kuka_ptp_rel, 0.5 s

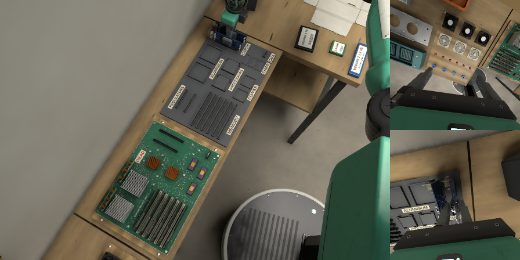R joints 66 85 -83 90 -92 73 -162, 476 -637 37, 0 0 -100, -22 -98 0, 24. L joints 91 65 -82 115 94 -98 51, 511 332 224, 0 0 -100, 0 -100 0, 110. Torso joints 639. Base. Camera 399 97 981, 10 -33 -94, -96 -27 0

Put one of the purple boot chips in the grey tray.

R: PTP_REL {A1 1.98, A2 1.23, A3 2.42, A4 2.70, A5 0.07, A6 4.44, A7 1.38}
